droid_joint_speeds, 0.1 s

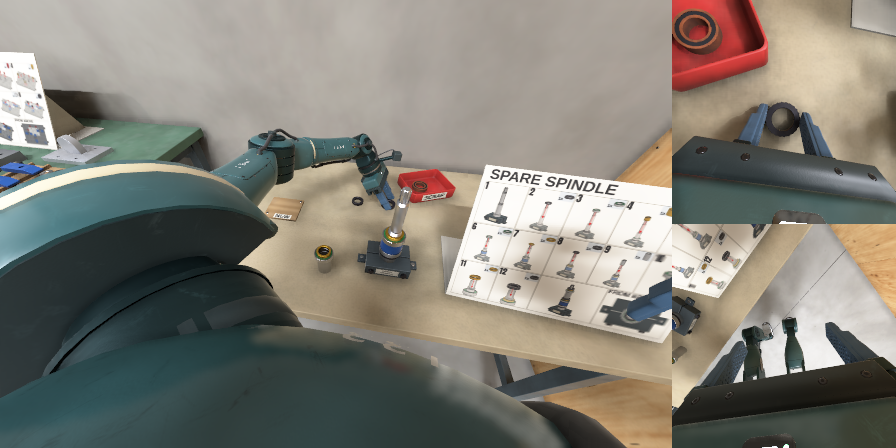R joints 110 44 -89 113 -71 98 -109, 387 -155 274, 0 0 -100, 0 -100 0, 110. L joints 71 45 -85 45 -59 62 -77, 611 350 19, 25 -50 -83, -90 -44 -1, 45. Torso joints 336. Base. Head 46 46. Camera 85 58 505, 48 50 -72, 72 -69 0

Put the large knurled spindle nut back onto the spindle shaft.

[0.00, 0.00, 0.00, 0.01, 0.00, 0.00, 0.00, 0.00, 0.07, 0.07, -0.01, 0.12, -0.03, 0.03, 0.10, 0.68, 0.001, 0.000, 0.000, 0.00, 0.00, 0.00]
